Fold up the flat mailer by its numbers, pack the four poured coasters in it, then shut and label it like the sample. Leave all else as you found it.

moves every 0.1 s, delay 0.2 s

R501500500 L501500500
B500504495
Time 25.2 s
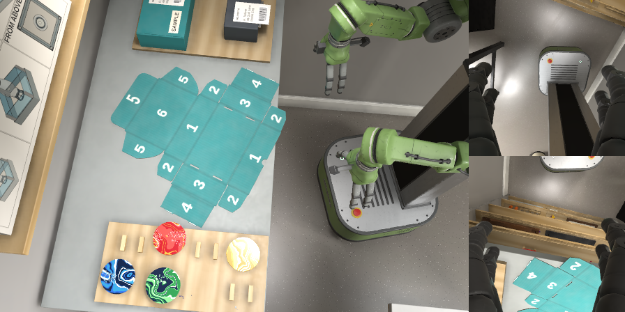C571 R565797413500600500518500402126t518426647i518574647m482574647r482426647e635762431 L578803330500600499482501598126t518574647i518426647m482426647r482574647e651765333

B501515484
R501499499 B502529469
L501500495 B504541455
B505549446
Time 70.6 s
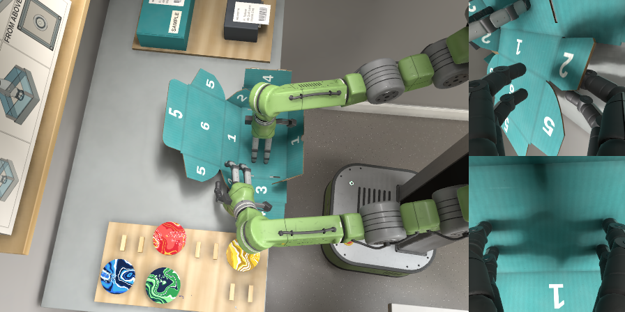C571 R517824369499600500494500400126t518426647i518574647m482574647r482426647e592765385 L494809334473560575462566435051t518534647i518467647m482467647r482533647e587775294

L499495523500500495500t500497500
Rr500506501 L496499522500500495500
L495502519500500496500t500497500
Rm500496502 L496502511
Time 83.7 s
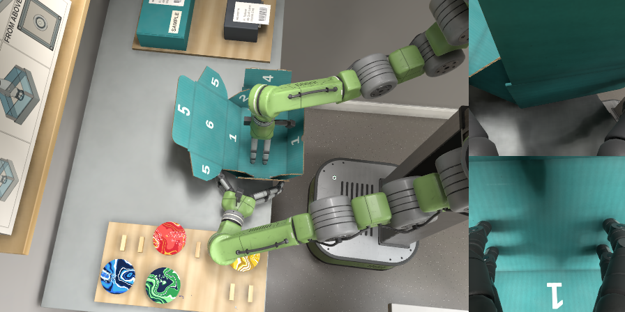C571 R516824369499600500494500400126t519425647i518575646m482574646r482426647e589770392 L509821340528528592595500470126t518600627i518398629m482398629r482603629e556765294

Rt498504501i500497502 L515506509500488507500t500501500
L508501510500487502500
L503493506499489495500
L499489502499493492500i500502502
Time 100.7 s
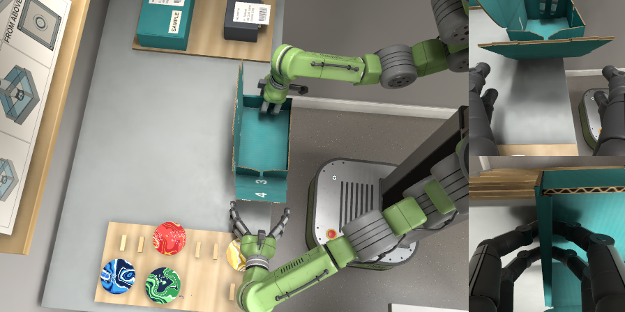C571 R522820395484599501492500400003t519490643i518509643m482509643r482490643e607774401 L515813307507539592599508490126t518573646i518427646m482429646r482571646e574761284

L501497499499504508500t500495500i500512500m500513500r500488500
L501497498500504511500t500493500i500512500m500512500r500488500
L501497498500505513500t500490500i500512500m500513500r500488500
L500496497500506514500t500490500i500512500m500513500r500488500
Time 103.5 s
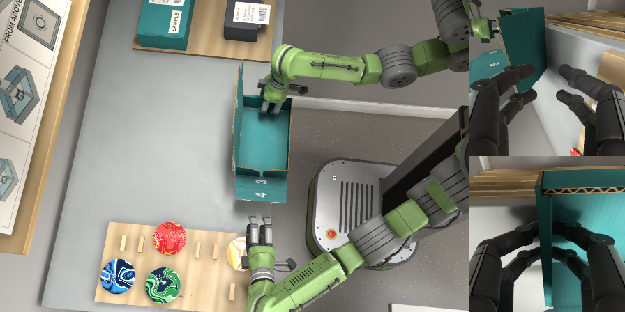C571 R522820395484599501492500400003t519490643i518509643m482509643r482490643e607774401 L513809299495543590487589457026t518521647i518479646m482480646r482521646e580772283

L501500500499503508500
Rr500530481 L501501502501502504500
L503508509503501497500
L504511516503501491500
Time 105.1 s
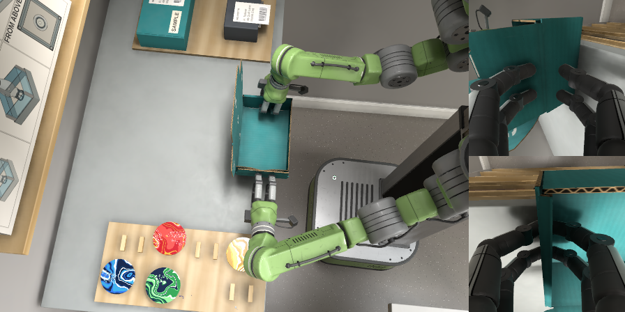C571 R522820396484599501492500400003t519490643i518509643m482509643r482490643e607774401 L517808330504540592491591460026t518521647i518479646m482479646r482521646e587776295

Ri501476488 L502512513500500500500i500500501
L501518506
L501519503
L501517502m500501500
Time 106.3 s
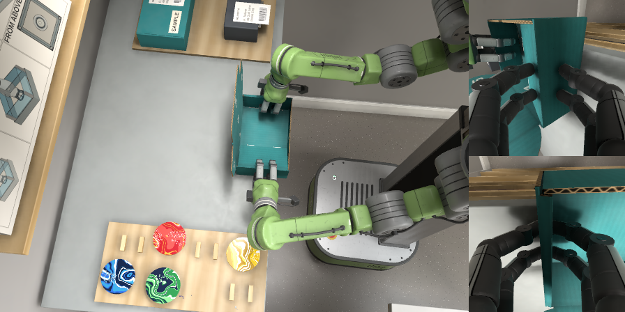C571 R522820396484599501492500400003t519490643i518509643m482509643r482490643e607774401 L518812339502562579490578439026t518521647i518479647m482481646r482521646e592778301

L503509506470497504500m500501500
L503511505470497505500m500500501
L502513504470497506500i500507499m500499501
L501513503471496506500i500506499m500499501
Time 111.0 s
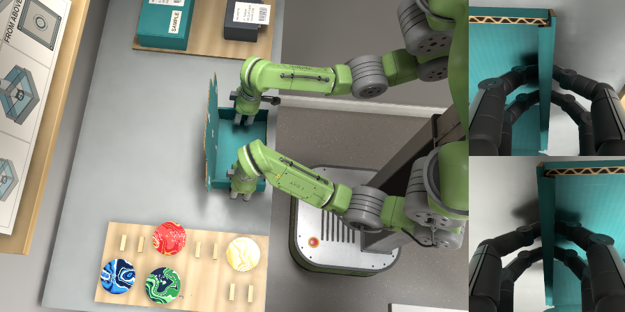C571 R501819385484599500495499400003t518492642i518511645m482510644r482492642e585774392 L499819328484599501495500400003t518508643i518489644m482489644r482508644e577778302

hold
hold
R501501500t501510495i500484492m500482491r500516492 L501501500t500489494i500515493m500517492r500482491
R499504500t500501500i500498500m500498500r500502500 L499504500t500499500i500502500m500502500r500498500
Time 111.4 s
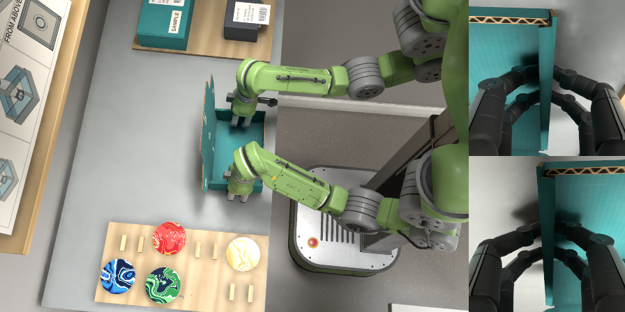C571 R500819384485599500495500400003t518491642i518511645m482510644r482492642e585774392 L498819327485599500496500400003t518508643i518489644m482489644r482508644e577778302

Rt500499500i500501500m500501500r500499500 Lt500501500i500499500m500499500r500501500
R500501500t500499500i500501500m500501500r500499500 L500501500t500501500i500499500m500499500r500501500
R501500500t500498499i500502499m500501499r500499499 L502500499t500502499i500499499m500499499r500501499
R502497500t500498500i500502500m500502500r500498500 L502497500t500502500i500498500m500498500r500502500
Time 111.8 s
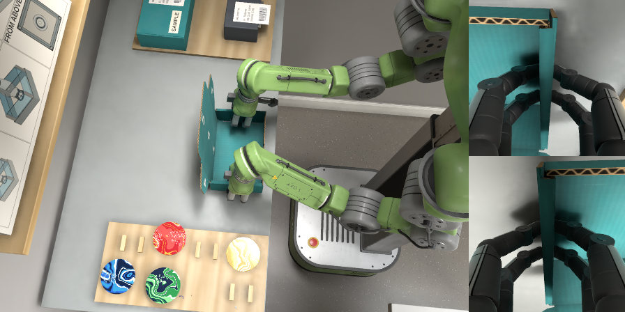C571 R500820384485599500495500400006t518490643i518512645m482512645r482490643e585774392 L498820328484599501496500400006t518510644i518488644m482488645r482510645e577779302

R501493500t500490502i500510501m500510501r500491502 L501493500t500510501i500490501m500491501r500511501
R501490500t500489503i500512501m500512501r500488503 L500490499t500511503i500487502m500488502r500513502
R501489500t500490503i500513501m500512501r500486503 L501489499t500510502
R501488500i500509500m500505501r500490502 L501489499i500495501m500495501
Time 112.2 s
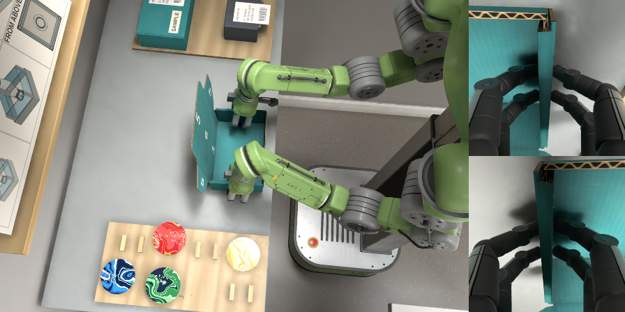C571 R500819384484599500495500400015t518486643i518516645m482516645r482486643e585774392 L498819328484599501495500400014t518514644i518484644m482484645r482513644e577778302

R501488500t501497501i500505500r500497501 L501488500t500503501r500503501
R501490500i500501500 L501490500i500501500
R501494500t500503499i500496499m500496499r500505499 L501494500
Rt500508498i500488498m500490497r500510497 L501497500
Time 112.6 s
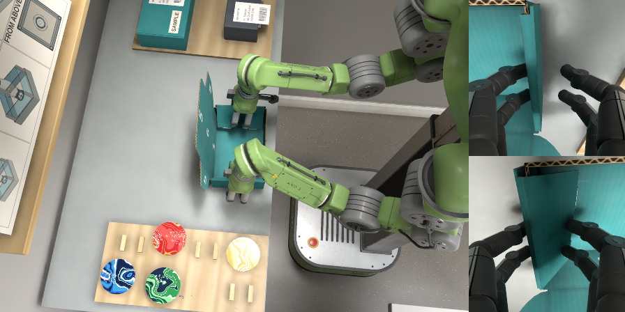C571 R500814384484599501495500400039t518475647i518531646m482526647r482473646e584772392 L498814327484599501495500400034t518524646i518474646m482475646r482524646e577776302

Rt500513496i500482496m500484495r500516495
Rt500510497m500487496r500513496 Li500500501
Rt500506499i500493499m500494499r500507499
Rt500501501i500501501m500499501r500501501
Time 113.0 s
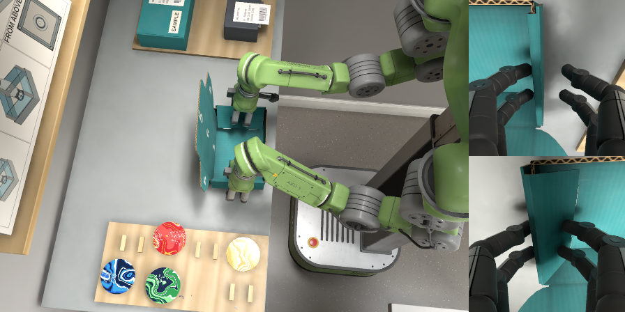C571 R500813385485599500495500400026t518481645i518523645m482519644r482481645e584771392 L498812327485599500495500400034t518525647i518475646m482475646r482525647e576775302

Rt500499502i500504502m500502502r500498502
Rt500498501i500505501m500503501r500497501
Ri500504501m500503501r500497501
Rt500499500i500504501m500503501 L501500500
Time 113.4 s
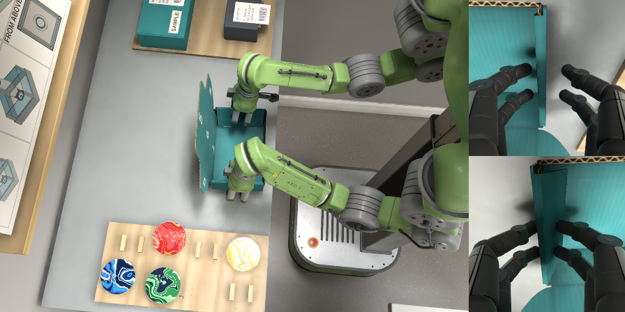C571 R500813385485599500495500400019t518484645i518519645m482516645r482484645e584771392 L498812327485599500495500400034t518525647i518474647m482475646r482525647e576775302

Rt500498500i500502500r500497500
Ri500501500m500502500
Rr500498500
Rt500494501i500501501m500505501r500495501
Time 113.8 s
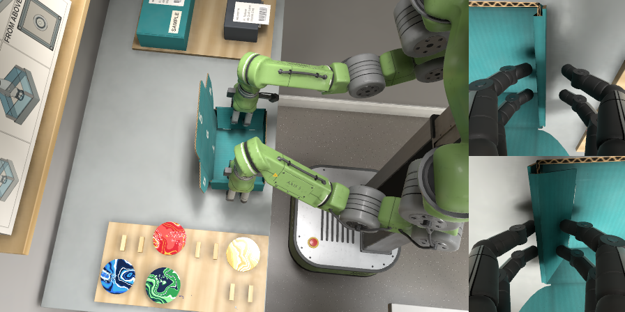C571 R500813384484599500495500400026t518482646i518524646m482520646r482481646e584771392 L498813327485599501495500400034t518525647i518474647m482475646r482525647e576776302

Rm500506501 L501499500
Ri500501501m500504501 L500494501500500498500
L499487502500500495500
L497481500499501492500
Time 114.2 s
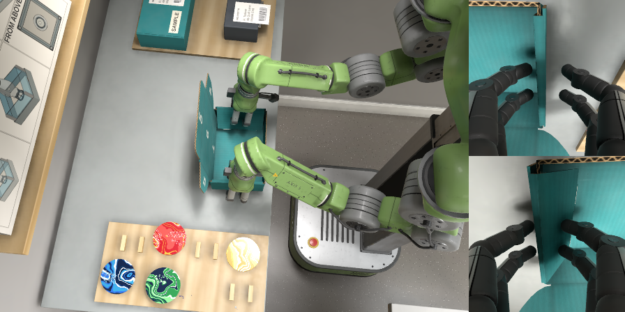C571 R500813384485599500495500400032t518477647i518525646m482524647r482477646e584771392 L498812327484599501495500400034t518525647i518474647m482475646r482525647e576776302

L496477496499501490500
L497481490500500493500
L499492484500500497500
L501503487
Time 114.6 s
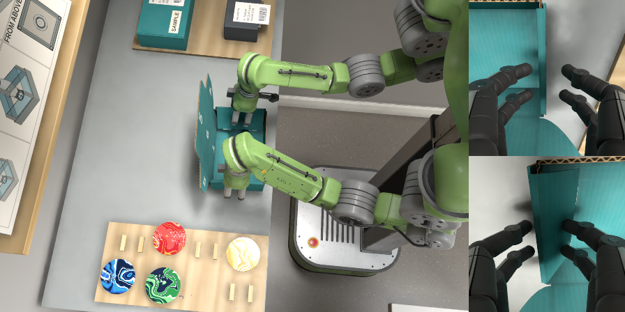C571 R500813384485599500495500400035t518475647i518526647m482525647r482475647e584771392 L497805327495600500495500400034t518525647i518474647m482475646r482525647e569767304

L501510494
Ri500499500 L501515499
L501516501
L501516501
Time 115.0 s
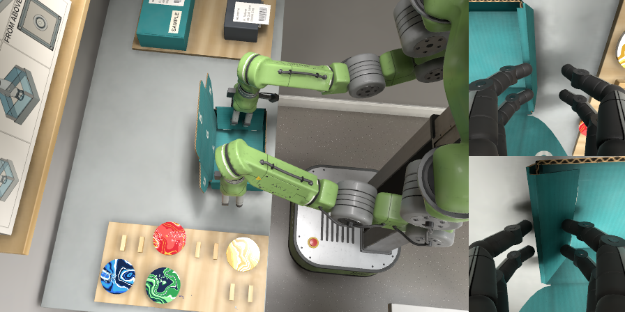C571 R500813384485599500495500400035t518475647i518526647m482525647r482475647e584771392 L496805322498600500494500400033t518525647i518475647m482475646r482525647e568766303

Li500495502m500496502
Ri500498500 Li500494504m500494503
Li500492504m500493503
Lm500492504
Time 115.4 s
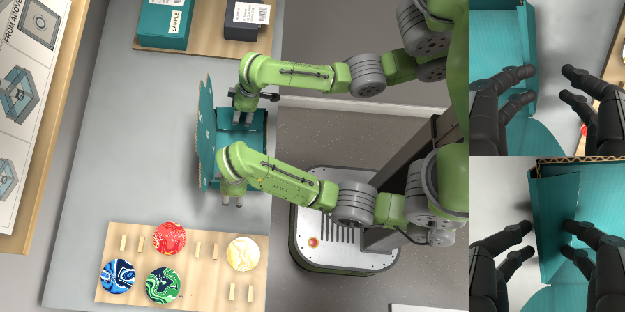C571 R501812385484599500495500400035t518475647i518526647m482525647r482475647e584771392 L496806323497600502494502400029t518525647i518480644m482479644r482525647e568767303

R494501500i500498499 Li500491505m500491504
R487502501i500498499 Li500490505m500491504
R482503501i500498499 Li500490505m500490504
R481504501 Li500489505
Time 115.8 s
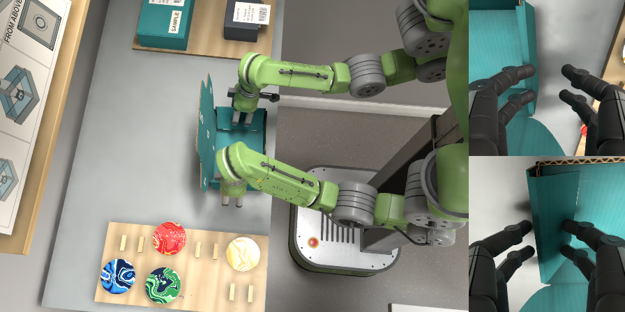C571 R500813384484599500495500400034t518475647i518526647m482525647r482475647e583771392 L496806323497600502494502400030t518525647i518478644m482478645r482525647e568767303

R486503501i500498500 Lm500490504
Li500489505m500489504
Li500488505
Lm500489503
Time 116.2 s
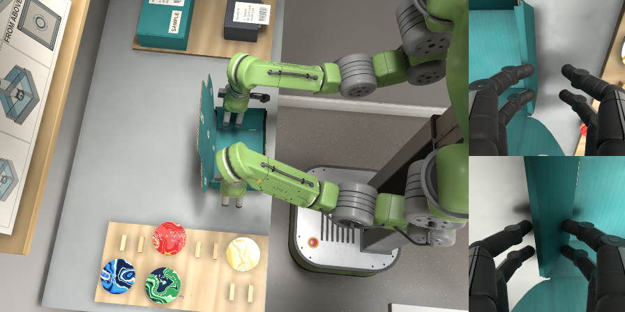C571 R494814385485599500495500400034t518475647i518525646m482525647r482475647e577770392 L496806322497600502494502400031t518525647i518477646m482477646r482525647e568767303

Li500488504m500488503
Li500487504
hold
R497502501 Lm500487502
R496503501i500497500 Li500486504
Lm500487502
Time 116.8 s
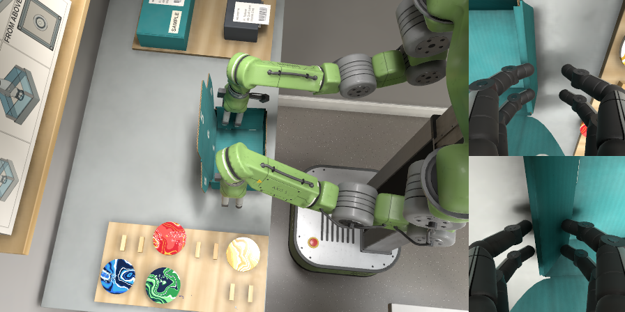C571 R493814385484599500495500400034t518475647i518525647m482525647r482475647e577770392 L496806322497600502494502400032t518525647i518477646m482477647r482525647e568767303

Li500486504m500487502
Lm500487502
Rt500502500m500498500r500501500 L502516502i500486504m500487502
R498502502t500506500i500499500m500494500r500505500 Lm500487502
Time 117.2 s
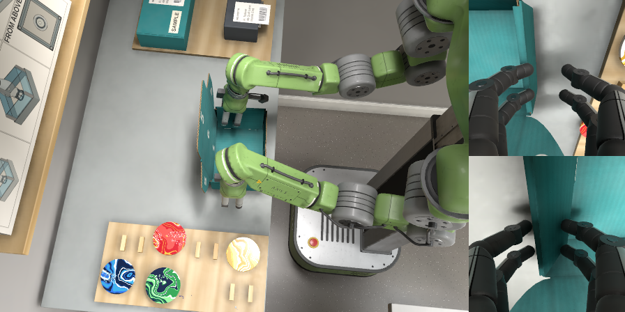C571 R493814385484599500495500400033t518475647i518524647m482525647r482475647e576771392 L496806322498600502494502400033t518525647i518476646m482476647r482525647e568767303

R498504502 Li500486504m500487502
R498506502t500506500m500494500r500505500
R499508502t500506500m500499500r500505500 Li500485504m500487502
R499508501500501500500t500506500r500505500
R499508501t500506500r500505500
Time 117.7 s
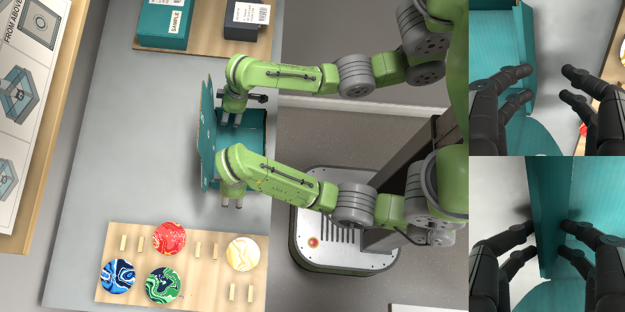C571 R493815385484599501495500400027t518481647i518524647m482521647r482480647e576771392 L496806322498600502494502400033t518525647i518476646m482475646r482525647e568767302

R499507501t500501500r500505500
R499506501t500500499r500505500
R498505501r500505500 Lm500486503
Rt500509496i500490497m500489496r500508496
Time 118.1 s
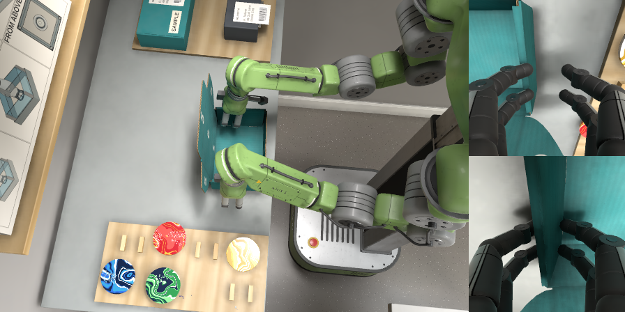C571 R493818385484599501495500400022t518485647i518524647m482522647r482486647e577772392 L496806322498600502494502400033t518525647i518476646m482475646r482525647e568767303

Rt500517493i500478492m500477491r500520490 Li500484504
Rt500524489i500469485m500467484r500530482
Ri500475488m500475488
R499499498i500481491m500480490r500526485
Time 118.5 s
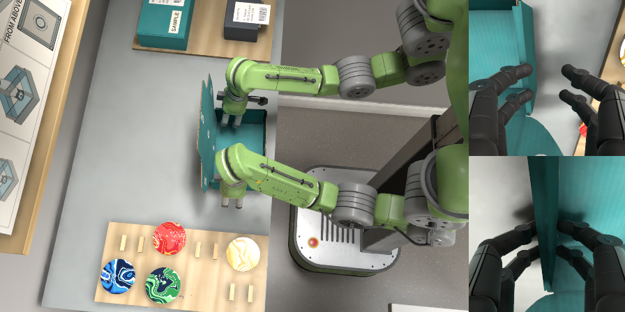C571 R493819386484599501494500400010t518489645i518515644m482515645r482490645e577773392 L496806322498600502494502400033t518525647i518476646m482475647r482525647e568767302

hold
hold
Ri500481490 L502504503t500496500i500497503m500498502r500496500
L504493505499501500500t500493498i500507499m500507499r500491498
R499499497499500501500 L510486517507506501500t500485494i500521492m500522492r500479492
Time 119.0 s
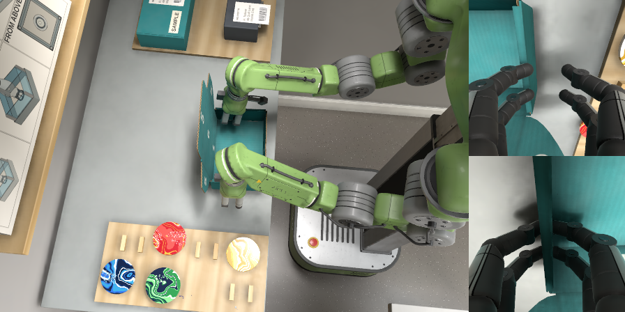C571 R493819386485599501495500400003t518492645i518511643m482511644r482492644e577773392 L496806322498600502494502400033t518525647i518476647m482475647r482525647e568767302

Ri500480490r500524486 L518482529516510501500t500499500i500502499m500502499r500499500
L523484534521513501500t500504502m500496501r500505502
L523488534522514501500r500510504
R501499500i500479488 L518492528519511501500
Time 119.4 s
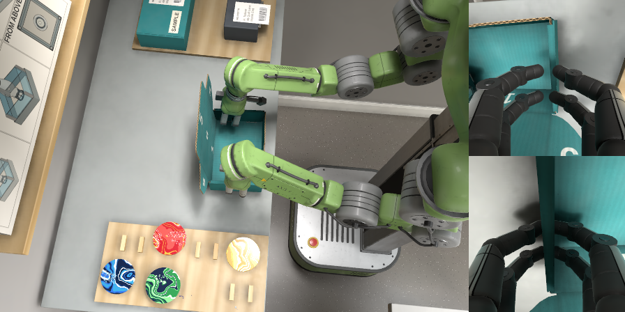C571 R492819385484599500495500400003t518492645i518511643m482512644r482493644e577773392 L501800331498598517484517403014t518516645i518486644m482486644r482513644e571765302

L512495520514508500500
L507498511508505500500
L503499504
hold
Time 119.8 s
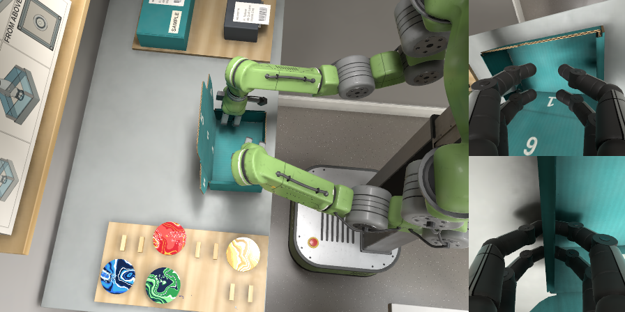C571 R492819385484599501495500400003t518492645i518512643m482512644r482493644e577773392 L507797343502591541470539413025t518521647i518479647m482479646r482520646e577766300

hold
hold
Ri500478488m500480491r500523487
R501500500 L501501500
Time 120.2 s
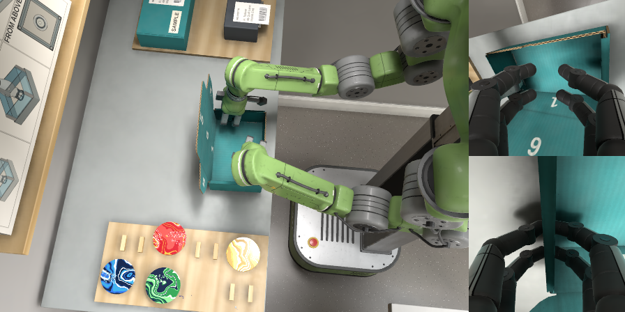C571 R492819385484599501495500400003t518493645i518512643m482512644r482493644e577773392 L508797343502591542469540414025t518521647i518479647m482479646r482521646e577766300

hold
hold
hold
Rt500518490i500477487 L502504508506500499500
L503508518513500499500
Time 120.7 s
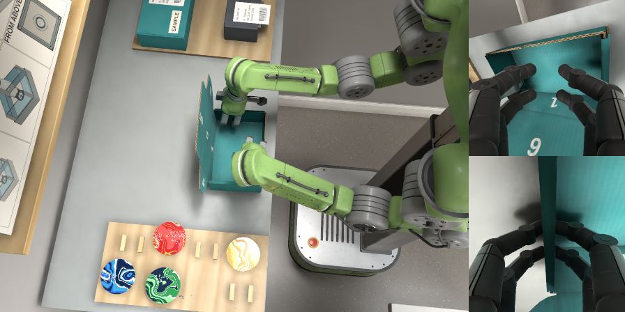C571 R492819385484599501495500400003t518493645i518512643m482512644r482493644e578773392 L508797343502591542469540414025t518521647i518479647m482479646r482521646e577767300

L503512528519499499500
L503515534524499499500
L504517538526499499500
L504517539526499499500
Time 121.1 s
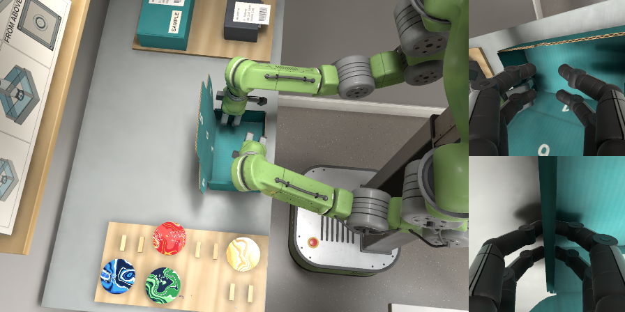C571 R492819385484599501495500400003t518493645i518512643m482512644r482493644e578773392 L508800351503583556470555422025t518521647i518479647m482479646r482521646e578771299

L504516540524499499500
L503514539521499500500
L503510533514499500500
Ri500476486m500481492r500522488 L502507524508499500500
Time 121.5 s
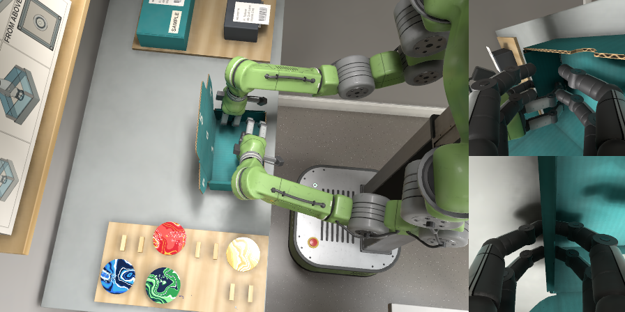C571 R492819385484599501495500400003t518493645i518512643m482512644r482493644e578773392 L510807369504556582472580447026t518521647i518479647m482479646r482521646e582780299

L502507513
L502510503
L502513498
L502515497
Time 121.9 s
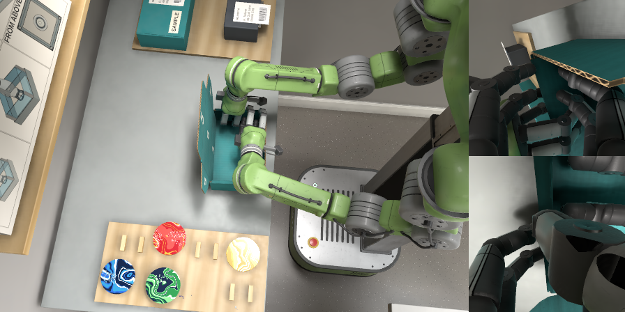C571 R492819385484599501495500400003t518492645i518511642m482512644r482493644e578773392 L510810380504544590472587459027t518521647i518478647m482479646r482521646e581784300

L502517497i500510498
L503518497i500515498m500502500
L504516498498501500500i500520496m500506499
Li500526495m500510499
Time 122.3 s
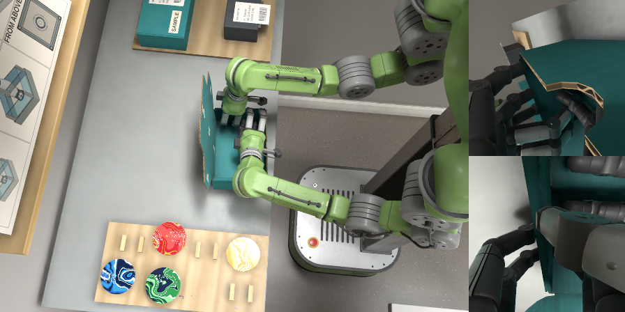C571 R492819385484599500495500400003t518492645i518511642m482512644r482493645e578773392 L509814379503542591473587460040t518521647i518465649m482474647r482521646e581785300

Li500530494m500513498
Li500533492m500515497
Li500536491m500516497e503511499
Rt500513494i500484492m500487496r500515493 Li500539489m500518497
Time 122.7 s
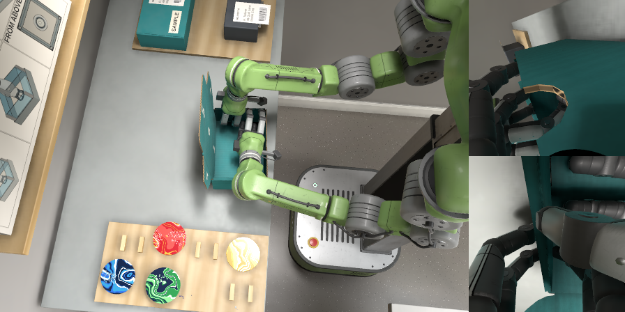C571 R492819385484599500495500400003t518492645i518511642m482512644r482493645e578773392 L509815379503541591473588461044t518521647i518461649m482470648r482521646e581785300

Rt500503498i500496498m500497499r500504498 Li500541488m500518496
R501499499t500499500i500501500m500501500r500499500 Li500543486m500519496
R500499498t500499500i500501500m500501500r500499500 Li500545484m500519495
Rt500499500i500502500m500502500r500499500 Li500546482m500519495
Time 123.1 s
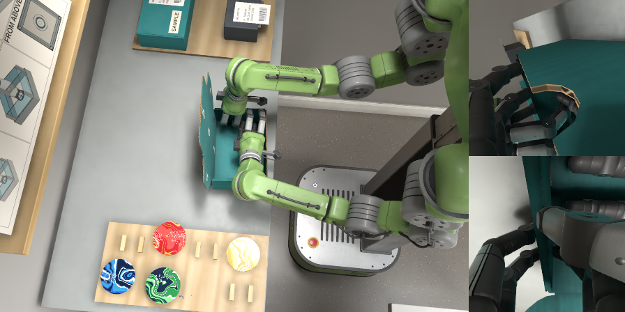C571 R492819385484599500495500400004t518491645i518511642m482513645r482492645e577773392 L509814379503540592473588462041t518521647i518464649m482473648r482521646e581786300

R500500499t500499499r500499499 Li500547481m500519494
R500500499 Li500547479
Ri500499500m500500499 Li500546480m500518494
R499500500t500501499i500498499m500498499
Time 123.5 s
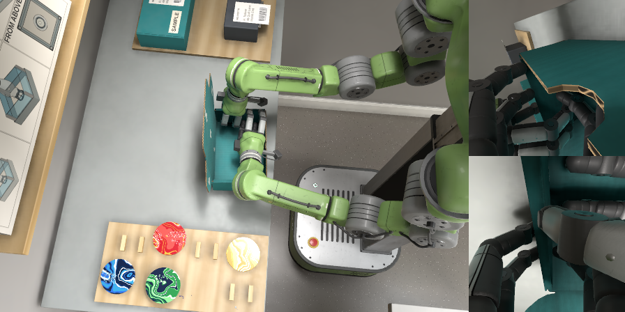C571 R492819385484599501495500400010t518488646i518513643m482515645r482489646e577773392 L509813379503540592473589462037t518521647i518468648m482477647r482521646e581786300

Ri500496499 Lm500516495
Rt500502499i500496499m500498500r500501499 L503517501
Ri500497500
Rr500502499
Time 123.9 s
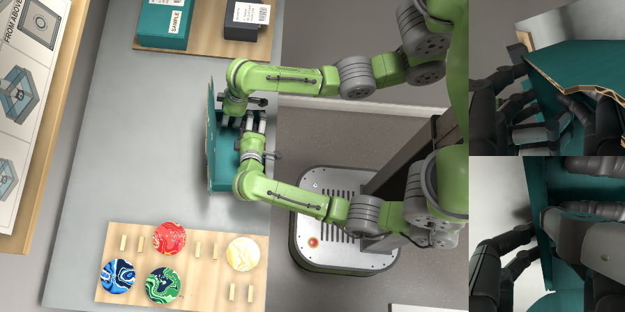C571 R493819384484599501495500400009t518487645i518512642m482514644r482488645e577773392 L510813378504540592473589463034t518521647i518470647m482480646r482521646e581786300

Rt500503499i500498500 Lm500514496
hold
Ri500497500r500502500
R499500500
Ri500497499
Rt500504499i500497499 Lm500513496
Rr500503499
Lt500502500i500542481m500511497r500502500
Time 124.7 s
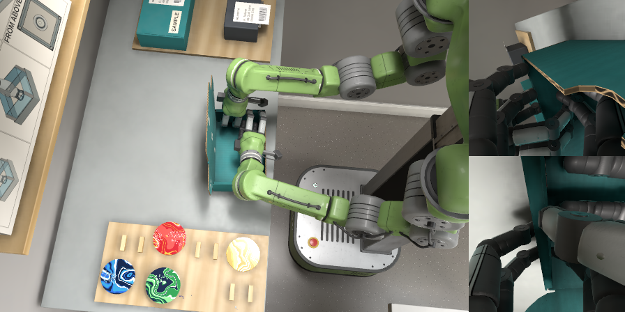C571 R493819384484599501495500400006t518487645i518510643m482513644r482488645e577773392 L510813379504540592473589463034t518521647i518471648m482480646r482521646e581786300

Rt501495500i500505501m500507501r500493500 L504509499t500508500i500537484m500504498r500508500
Rt501486501i500516503m500514502r500483501 L505498496t500513500i500532486m500497499r500513500
Rt501476501i500526503m500519502r500475501 L504487484491499501500t500516500i500524489m500486500r500517500
Rt500479500i500525502m500519501r500478501 L502475469487497502500t500517500i500490501m500475502r500518500
Rt499488500i500515501r500487500 L503473461480498502500t500518500i500458510m500472501r500519500
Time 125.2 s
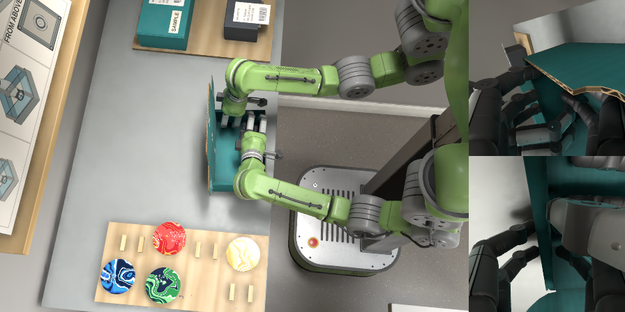C571 R492819384484599500495499400024t519479646i518518645m482521646r482479646e577773392 L511813377504544590474587459020t518531647i518495638m482481645r482529647e582786299

Rm500508500 L504476458474499501500t500518500i500454509m500473501r500519500e495486500
R502495500r500498500 L502478457470500501500t500518500i500458504m500477500r500519500
R501489501 L499481457469500500500t500517500i500469500m500480500r500518500
R502479501 L497484456469497500500t500511499
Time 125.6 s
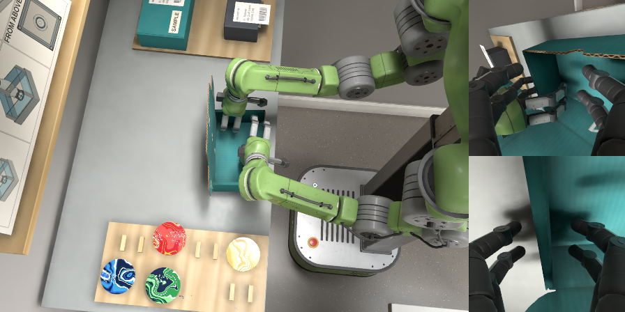C571 R492819384484599500495500400059t518462646i518537646m482537646r482462646e577773392 L511802360500569572474570433079t518553647i518458647m482449647r482552647e584781298

R504469501 L495488454469494500500
R508467507496501500500 L494493453471489501500
R514474517491502501500 L493498452473485502500t500501500
R518485526487502501500 L493502451477483501500
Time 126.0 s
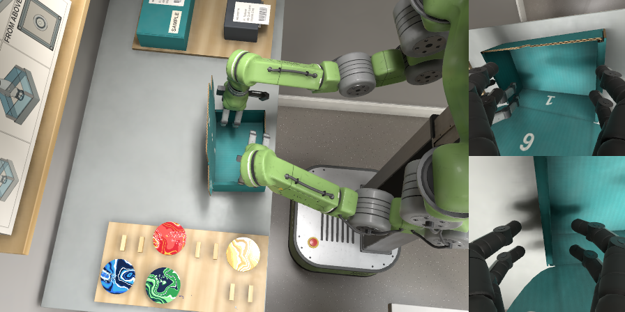C571 R493808385484599500494499400059t518462646i518537646m482538646r482462646e577769392 L509797339496593536480534408117t518566646i518434647m482434647r482567647e580771299

R519495531485502501500 L493505449482482500500
R519500532484502501500 L493508447487482498500
R518500530484502501500 L495509446493483497500
R516500525487502500500 L497509445497483497500
